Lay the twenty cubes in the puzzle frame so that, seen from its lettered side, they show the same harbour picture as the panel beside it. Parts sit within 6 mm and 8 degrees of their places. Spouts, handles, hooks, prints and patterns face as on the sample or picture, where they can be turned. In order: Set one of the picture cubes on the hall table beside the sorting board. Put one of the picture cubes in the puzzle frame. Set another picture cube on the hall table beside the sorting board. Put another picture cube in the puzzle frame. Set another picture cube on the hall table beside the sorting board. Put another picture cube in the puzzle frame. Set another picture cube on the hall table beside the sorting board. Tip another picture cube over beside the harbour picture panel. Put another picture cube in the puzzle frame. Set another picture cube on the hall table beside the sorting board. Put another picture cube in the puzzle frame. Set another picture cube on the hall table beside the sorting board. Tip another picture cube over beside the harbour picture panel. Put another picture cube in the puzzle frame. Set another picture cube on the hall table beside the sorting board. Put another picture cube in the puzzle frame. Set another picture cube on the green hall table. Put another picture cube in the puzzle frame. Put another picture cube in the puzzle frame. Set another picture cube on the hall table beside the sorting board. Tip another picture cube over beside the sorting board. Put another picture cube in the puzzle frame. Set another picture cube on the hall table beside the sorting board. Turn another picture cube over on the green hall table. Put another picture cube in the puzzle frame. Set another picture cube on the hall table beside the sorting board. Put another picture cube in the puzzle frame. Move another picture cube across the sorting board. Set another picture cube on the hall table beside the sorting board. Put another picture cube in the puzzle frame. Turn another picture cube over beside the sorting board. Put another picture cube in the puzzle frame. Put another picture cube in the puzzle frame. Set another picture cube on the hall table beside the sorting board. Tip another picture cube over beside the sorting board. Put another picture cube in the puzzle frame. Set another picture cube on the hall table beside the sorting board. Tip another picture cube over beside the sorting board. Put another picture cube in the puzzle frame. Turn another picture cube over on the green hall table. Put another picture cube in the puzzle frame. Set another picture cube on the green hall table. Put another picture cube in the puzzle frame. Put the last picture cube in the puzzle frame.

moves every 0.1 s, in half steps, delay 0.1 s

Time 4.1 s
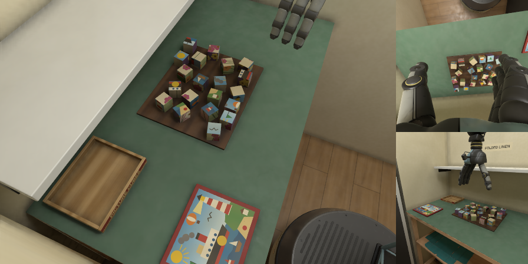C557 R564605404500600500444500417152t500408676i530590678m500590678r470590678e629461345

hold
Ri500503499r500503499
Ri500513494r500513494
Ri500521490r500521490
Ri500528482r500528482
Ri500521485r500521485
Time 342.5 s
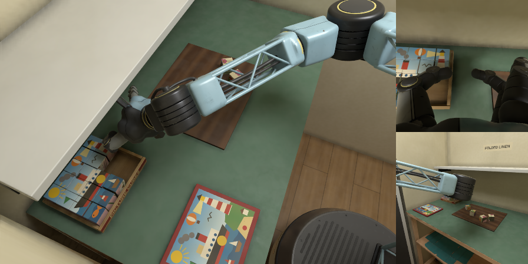C557 R447662360436571531542497591039t500467657i530618663m500530660r470621660e592605394

R599496595497494493500i500505495
R597496594496490491500r500503497
R597496594495486487500
R597496594494482480500i500502499e604436539
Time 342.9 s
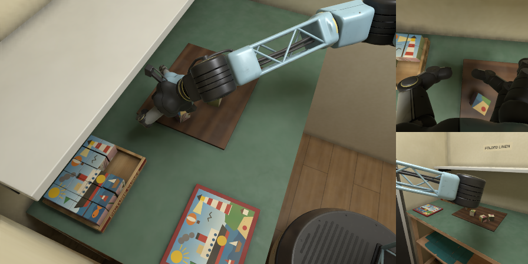C557 R466661378437573528538497592040t500467658i530623658m500530660r470621661e616601404

R595494596493478476500e593426532
R595494596494474474500e582420525
R595494596494472472500e574422519
R595494596495470468500e555426513
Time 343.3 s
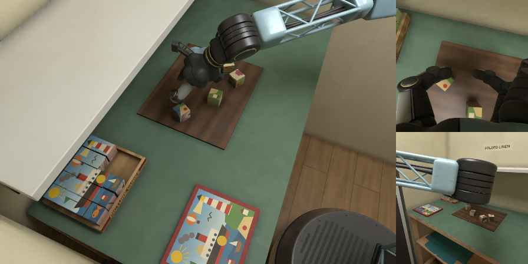C557 R486661397445582517524496597040t500467658i530625657m500530660r470622659e635588411

R593494595496470466500e541440508
R593492595497470467500e536452504
R593494594499470467500e528458502
R591496593501470467500
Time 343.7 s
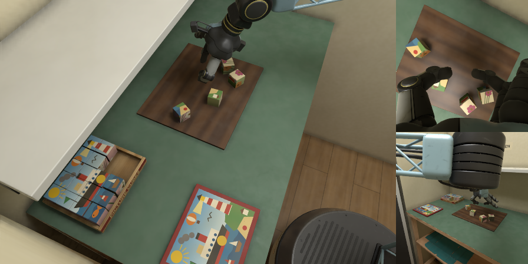C557 R505660416461592505503496600040t500467658i530625657m500530660r470622659e646576413

R583510585503472470500e504474501
R571524574504476474500e500494500
R545542543502484482500e496512499
R518546519e490518500
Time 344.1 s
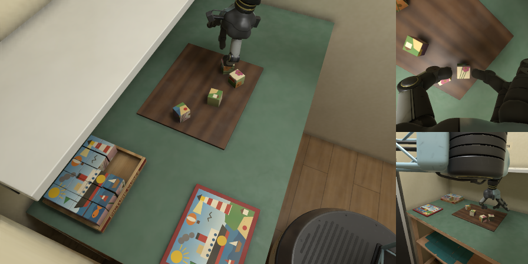C557 R522662432478598501483496598040t500467658i530625657m500530660r470622659e649571413

R500532502
R498514500
hold
R500500498
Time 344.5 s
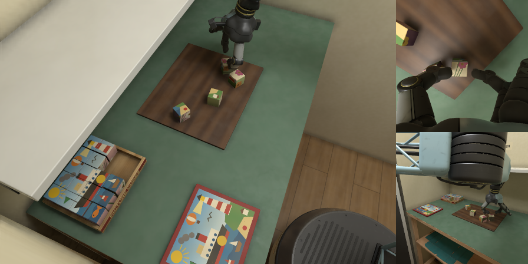C557 R524668435482598500480496598040t500467658i530625657m500530660r470622659e648574413

hold
hold
hold
R499508498500502500500
R497516495500504500500
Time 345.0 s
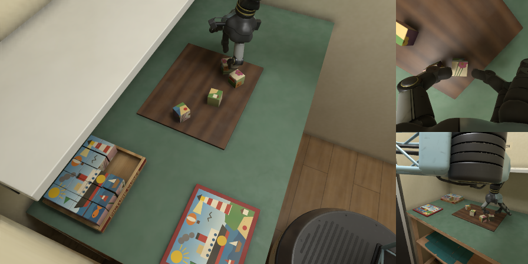C557 R525668435482598501480496598040t500467658i530625657m500530660r470622659e648574413

R499522496
R500520498t500502501m500498500r500502498
R500514498t500505501m500495500
R498508500t500505500
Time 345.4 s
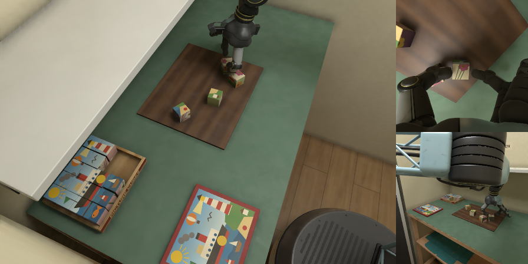C557 R524672434482598501481496598038t500468658i530625657m500530660r470622659e647575413

Rt500505500m500495500
Rt500500499m500498499
Rt500501499i500497503m500497498r500500499
Ri500495505r500498501
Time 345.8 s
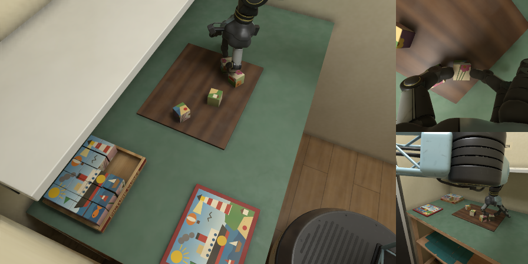C557 R524672434482598500481496598032t500471658i530625657m500526660r470621660e647576413

Ri500494505m500497499r500498502
Ri500495504r500499500
Ri500497502
R502500500r500501499
